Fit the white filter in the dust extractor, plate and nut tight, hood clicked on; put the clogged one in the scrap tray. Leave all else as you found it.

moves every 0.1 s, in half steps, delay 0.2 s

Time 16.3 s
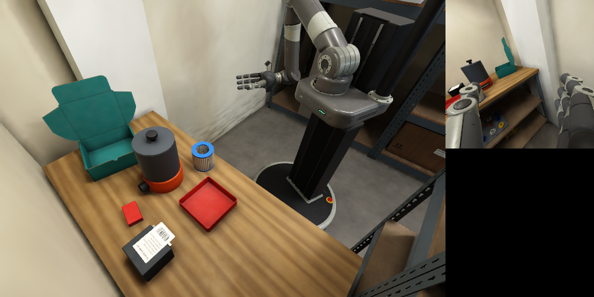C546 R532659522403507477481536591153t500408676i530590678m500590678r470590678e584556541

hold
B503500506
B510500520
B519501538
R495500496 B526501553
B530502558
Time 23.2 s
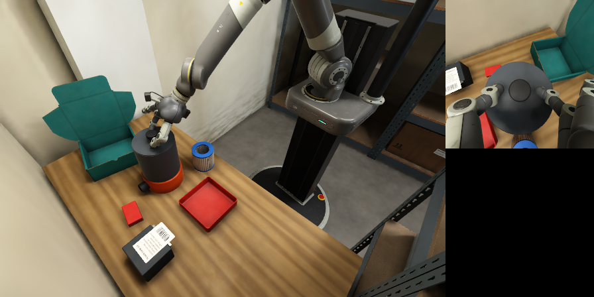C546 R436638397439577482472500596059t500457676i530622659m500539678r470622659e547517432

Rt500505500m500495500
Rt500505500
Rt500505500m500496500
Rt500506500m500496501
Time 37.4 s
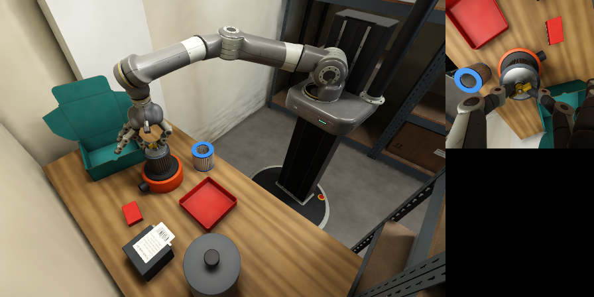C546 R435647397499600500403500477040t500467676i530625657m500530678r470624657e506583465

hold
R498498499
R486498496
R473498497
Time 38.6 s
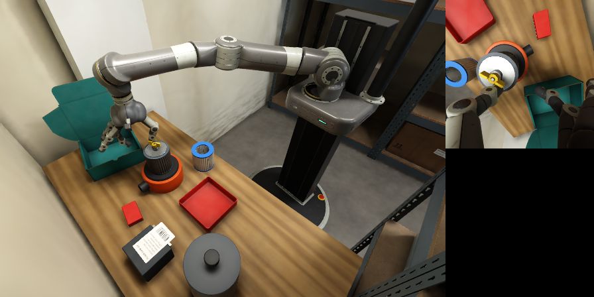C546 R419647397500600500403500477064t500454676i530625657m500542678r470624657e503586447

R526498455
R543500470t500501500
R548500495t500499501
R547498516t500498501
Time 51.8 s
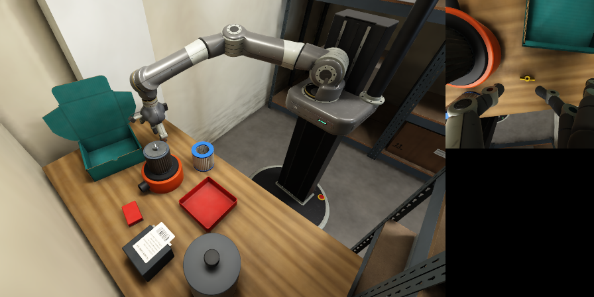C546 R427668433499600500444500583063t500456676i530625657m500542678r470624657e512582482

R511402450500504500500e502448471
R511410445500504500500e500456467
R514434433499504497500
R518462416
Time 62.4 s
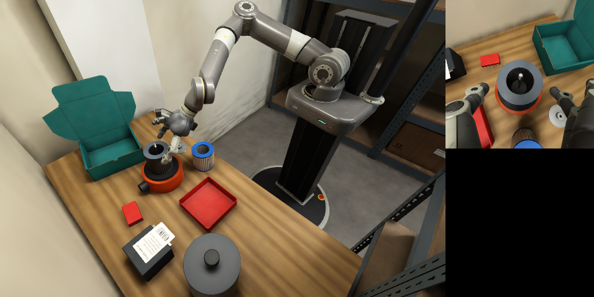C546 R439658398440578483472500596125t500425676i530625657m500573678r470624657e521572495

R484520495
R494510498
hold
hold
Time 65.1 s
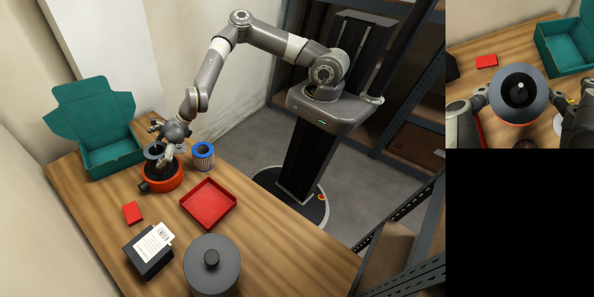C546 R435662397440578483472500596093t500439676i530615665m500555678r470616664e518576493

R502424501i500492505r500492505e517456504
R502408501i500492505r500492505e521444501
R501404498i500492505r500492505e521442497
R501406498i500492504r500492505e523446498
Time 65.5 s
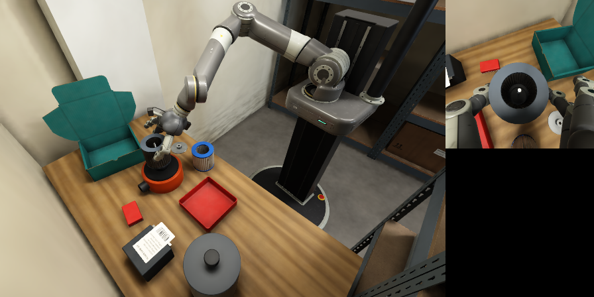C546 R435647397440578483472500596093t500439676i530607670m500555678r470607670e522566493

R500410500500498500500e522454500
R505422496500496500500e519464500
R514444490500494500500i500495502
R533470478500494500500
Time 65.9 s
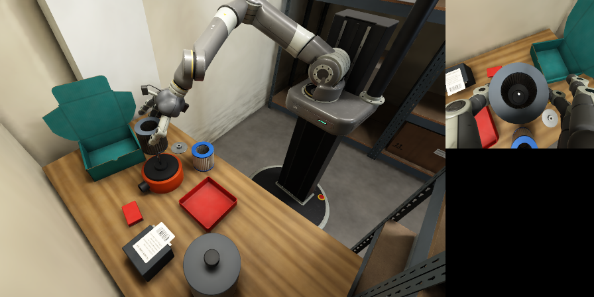C546 R436628397440578482471500596093t500439676i530599675m500555678r470600675e526556493

R555490462500492500500e507482493
R574508447501488498500e500488488
R584524439501486498500e495490485
R586538439500486500500e490496482
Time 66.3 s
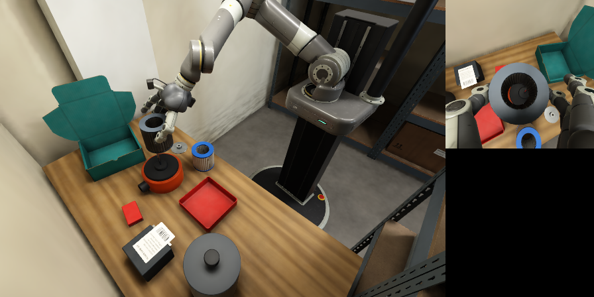C546 R449626387442579477463500593093t500439676i530595676m500555678r470599675e528552492

R584552442500486500500e482508479
R577566447500486500500e475522477
R569580451498486499500e467536477
R563588457498486499500e463550476
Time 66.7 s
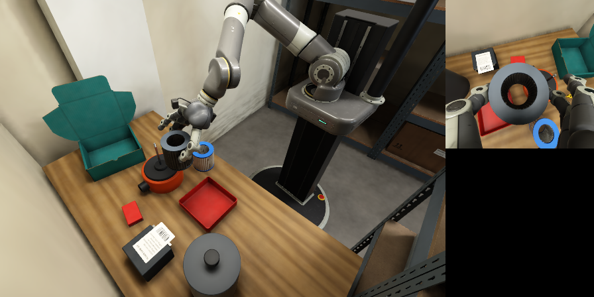C546 R465637376444578473455499589093t500439676i530595676m500555678r470599675e524553487

R558592461500488500500e460560474
R554594463500488500500e460568474
R551594464498488499500e462572474
R543586470500490500500e467570474
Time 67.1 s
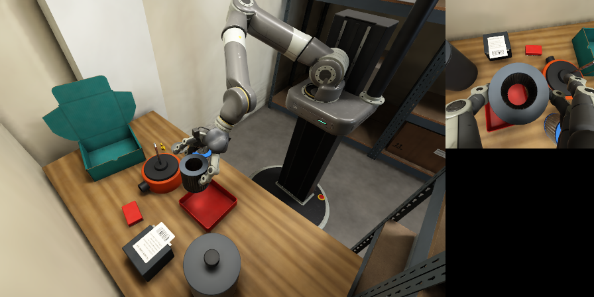C546 R478657367447578467447499584093t500439676i530595676m500555678r470599675e516566481

R532576480500492500500e475564479
R520560487500494500500e484552485
R509544496e490540496
R504534500
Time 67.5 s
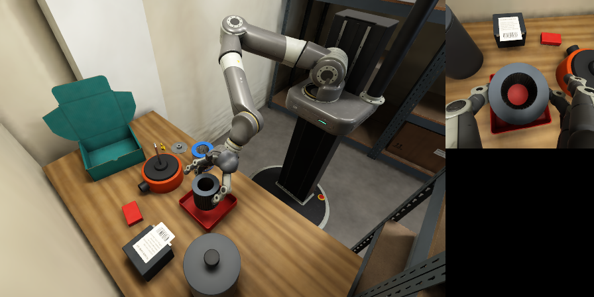C546 R485674362449578464441499581093t500439676i530595676m500555678r470599675e510580476

R502530501
R500528500
R500524500
R500516500
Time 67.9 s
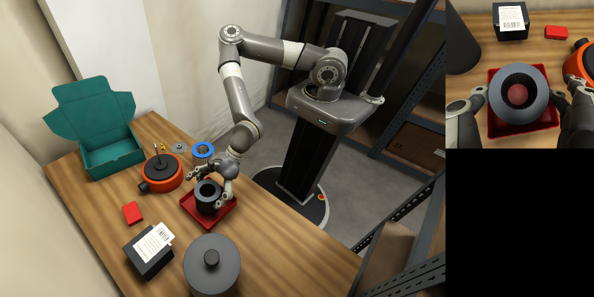C546 R486681361449578464441499581093t500439676i530595676m500555678r470599675e509586476

hold
R502502501
hold
hold
Rt500507500m500490500
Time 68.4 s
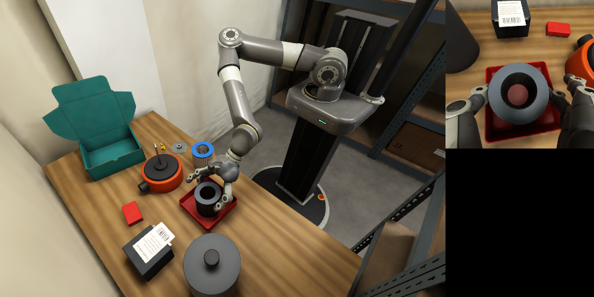C546 R486684362449578464441499581094t500439676i530595676m500555678r470599675e508588475

Rt500499500m500499500
Rt500498500m500501500
Rt500497500m500502500
R498500499t500497501m500504500
Rt500489501i500509496m500512500r500507496
Rt500486500i500517491m500516500r500514491
Ri500517490r500519487
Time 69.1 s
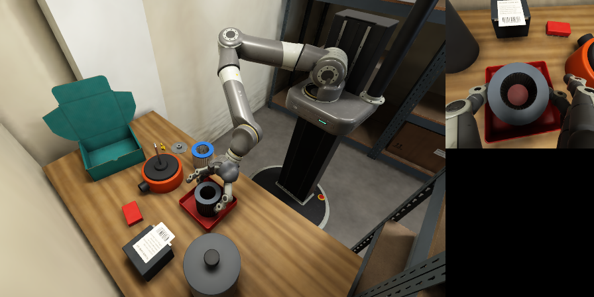C546 R486684361449578464441499581105t500433677i530596676m500561678r470600674e508588475

Rt500495499i500516489m500506500r500517488
Rt500500499i500514489r500512491
Rt500502500i500511492r500507494
Rt500502500i500507495
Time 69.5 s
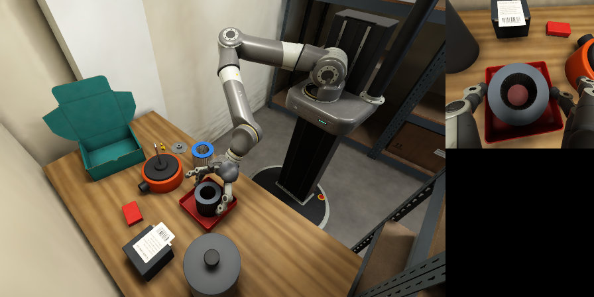C546 R486684361449578464441499581127t500423676i530617663m500573678r470621660e508588475

Ri500503497
Rr500504497
Ri500501499
R505492503i500503497r500503497
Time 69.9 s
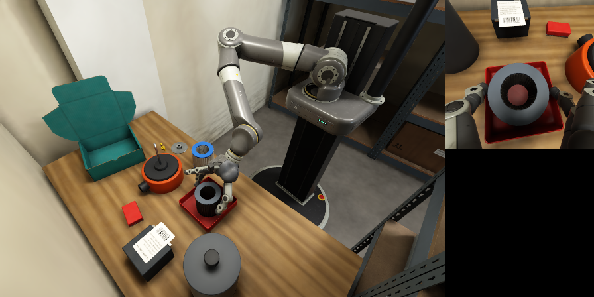C546 R486684361449578464441499581125t500425676i530621660m500573678r470622660e508588475

R512476510i500503497e506484516
R520458517i500505496e512472519
R525448523i500503497e515456524
R524436537500502500500e526442538
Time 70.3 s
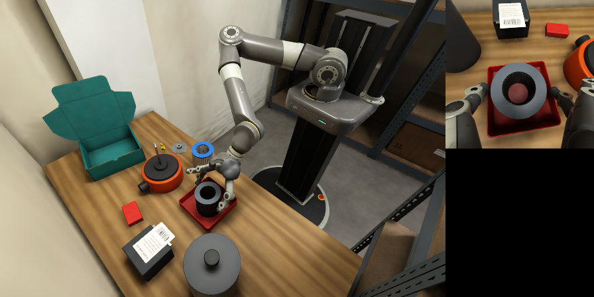C546 R488679364449578464441500581125t500425676i530620661m500573678r470625657e510584478

R516428557500504500500i500504496e542430557
R506432577500520500500i500503497e545426552
R500448585501544498500e534430521
R499470580501564498500e514434478
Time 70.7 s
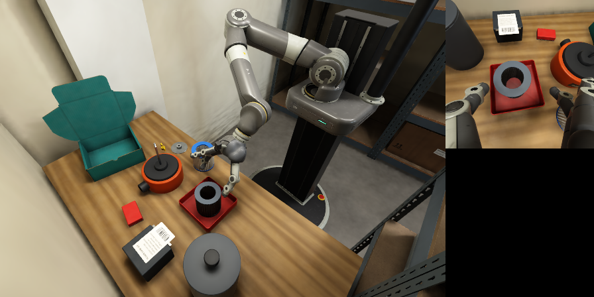C546 R492664376447578467447500585125t500425676i530620661m500573678r470625657e517570488

R498490567501574498500i500503497e496436438
R497502564501576498500e490440418
R495508571503576499500i500503497e494444420
R494516577502568501500i500503497e499460442
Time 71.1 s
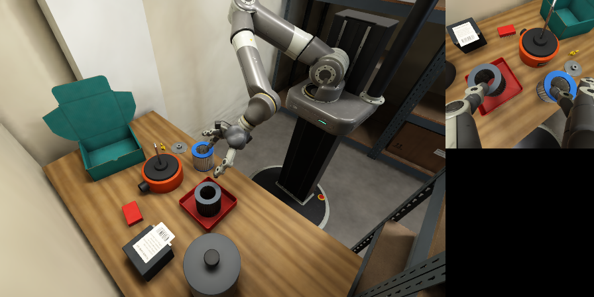C546 R492660392439579496495501600125t500425676i530618663m500573678r470625657e519557480

R496526578502548501500i500503497e501486479
R496528569503528499500e502502508
R497524550i500505496
R498518529503504499500
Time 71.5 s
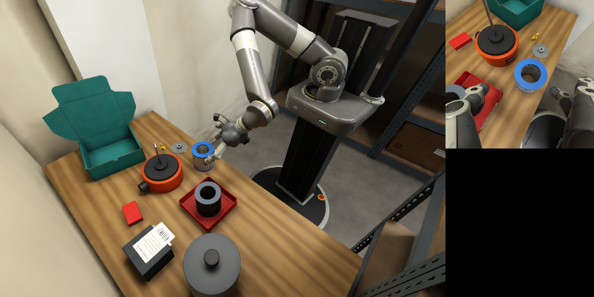C546 R491665409441579519532501595125t500425676i530616665m500573678r470625657e519553475

Ri500505496
R501502503i500505496
Ri500504496
hold
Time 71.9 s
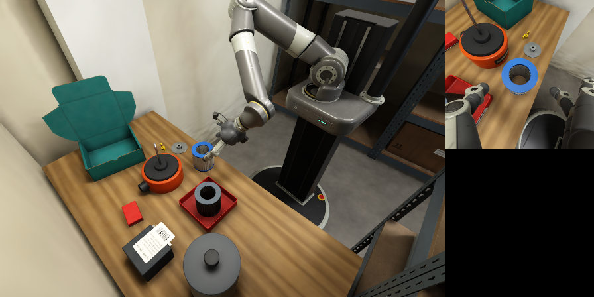C546 R490667413442579521533499594125t500425676i530621660m500573678r470625657e519553477

Ri500504496
hold
hold
R489516502
R477532507497500501500e489536514
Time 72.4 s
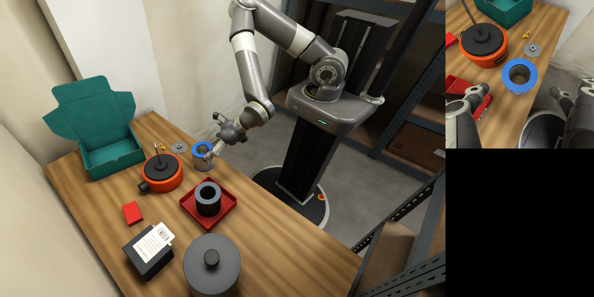C546 R490668413442579521533499594125t500425676i530621660m500573678r470625657e519553477

R466546512e485550519
R464552515e485550516
R465550513e486548515
R470542510e490542512
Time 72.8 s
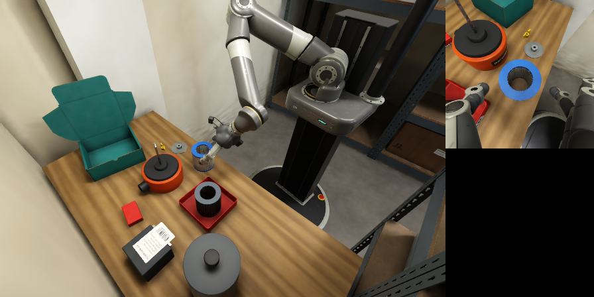C546 R484677415442579520534500594125t500425676i530621660m500573678r470625657e516562480

R479530508e494530510
R484520506e497520505
Re499510502
hold
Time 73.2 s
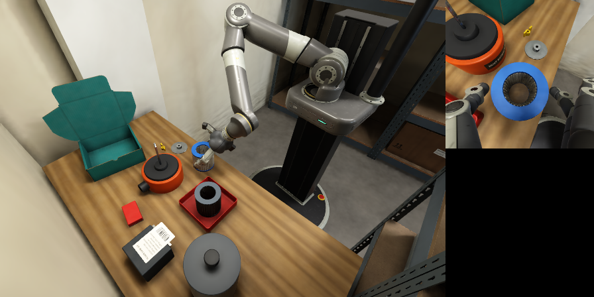C546 R479684417442579520534500594125t500425676i530621660m500573678r470625657e515570482

hold
R500500500
Rt500504500i500503497m500496500
Rt500505500m500495500
Rm500495500
Ri500504496m500495500
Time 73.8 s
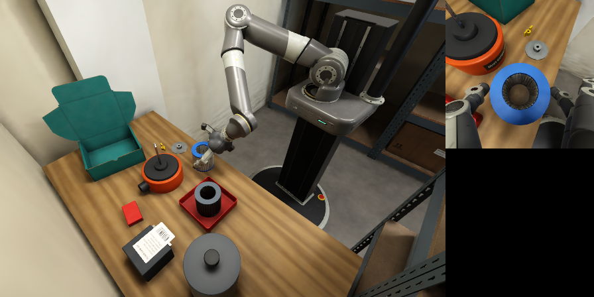C546 R478684417442579520533501594120t500427676i530621661m500570678r470625657e515570482

Rt500502500m500495500
Rt500502500m500495500
Rt500503500m500495500
Rt500504500m500495500
Rt500504500m500495500
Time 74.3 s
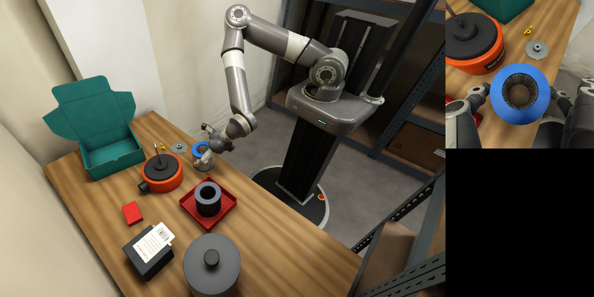C546 R478684417442579520533501594110t500430676i530620661m500564678r470625657e515570482

Rt500504500m500495500
Rt500504500m500495500
Rt500504500m500495500
Rt500504500m500495500
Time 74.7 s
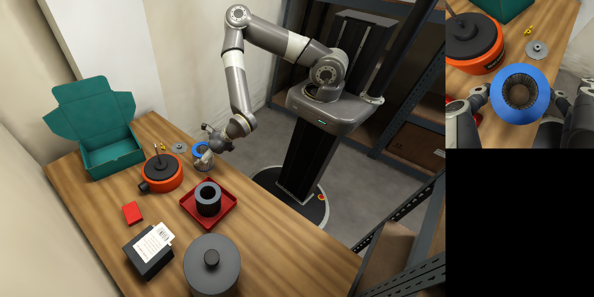C546 R478684417442579520533501594101t500434676i530620661m500558678r470625657e515570482

Rt500504500m500495500
Rt500502500m500496500r500499501
Rt500506501i500502498m500489500r500495504
Rt500511500i500498502m500482499r500493506
Rt500513500i500494505m500481498r500492506
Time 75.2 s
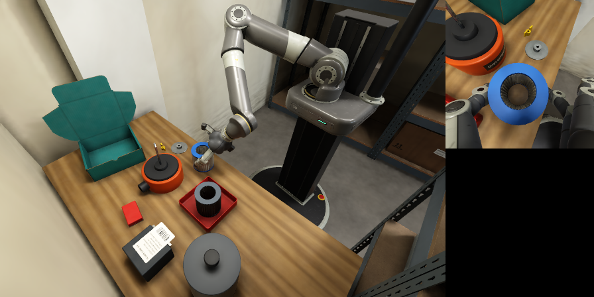C546 R478684417442579520533501594095t500437676i530620662m500555678r470624658e515570482

R500498500t500515500i500493505m500479498r500492506
R500482500i500493505r500492506
R498462499i500495504r500492505e513470506
R490438496500494500500i500494504r500492505e524454518
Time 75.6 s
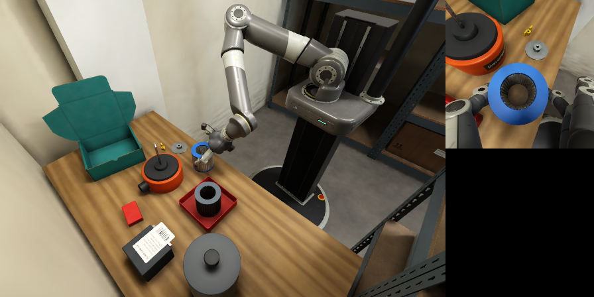C546 R478683417442579520533501594093t500438676i530612668m500554678r470614665e515568482

R481418493501488498500i500496503r500492505e535444527
R471402486499482497500i500499501r500492505e546440532
R461396483498478499500r500492505e552444538
R457392482500476500500r500491504e551452539
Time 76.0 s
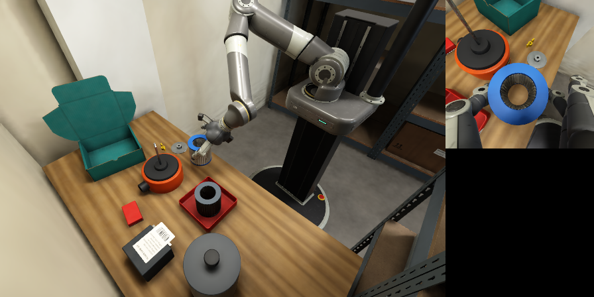C546 R474666415441579516526500597093t500438676i530606672m500554678r470604672e522557487

R459392483500476500500e549462538
R455394481498476499500e544472535
R452396479498474499500e535484531
R441406474500472500500e517502522
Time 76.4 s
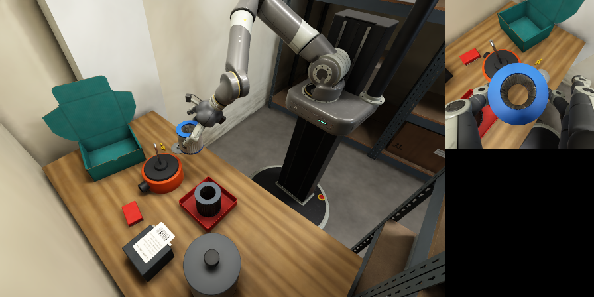C546 R465643411440580504508500600093t500438676i530608670m500554678r470595676e533548495

R428422468500472500500e495518511
R417442463499474502500e477534499
R413462461498474503500e463544491
R425484464500478504500e461546487
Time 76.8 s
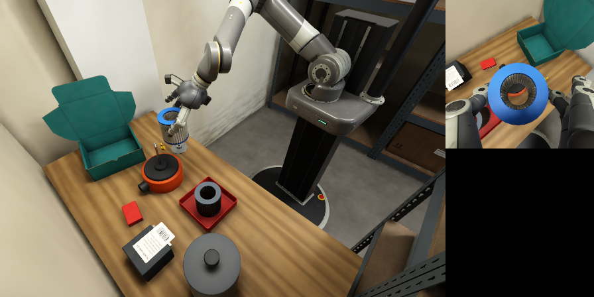C546 R450625404441580492487500599093t500438676i530608670m500554678r470595676e533551497

R442502472500484504500
R466516483500488504500
R485522493499492502500
R496516500499496502500
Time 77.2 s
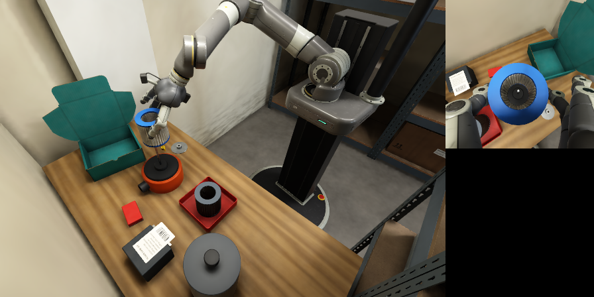C546 R436625397441579483473500596093t500438676i530608670m500554678r470595676e526559494

hold
hold
hold
hold
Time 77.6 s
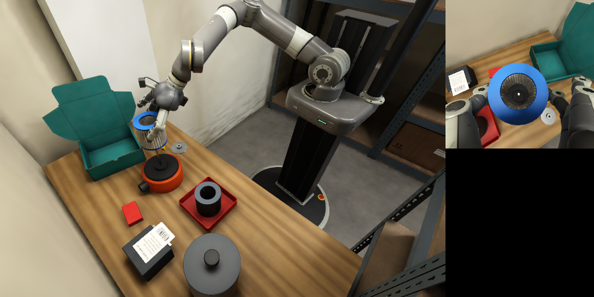C546 R436626397441579482472500596093t500438676i530608670m500554678r470595676e525561495

R500520500
R500544500e491526504
R500570500e485542505
R499588502e484552506
R501596503e483556504
